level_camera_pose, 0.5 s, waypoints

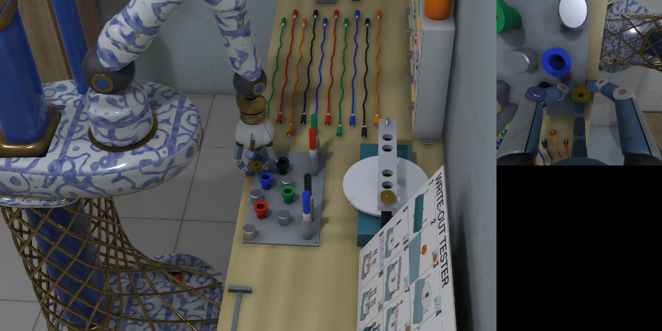R -73 1282 1370, 0 100 0, -81 0 58, 23, tips 0 -17 146, 18 10 146, -18 11 146. Base. Camera 1302, -5 68 73, 100 7 0
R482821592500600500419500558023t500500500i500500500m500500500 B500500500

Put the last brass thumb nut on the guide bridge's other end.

R487799592500600500420500560008t500514493i481492490m518489490
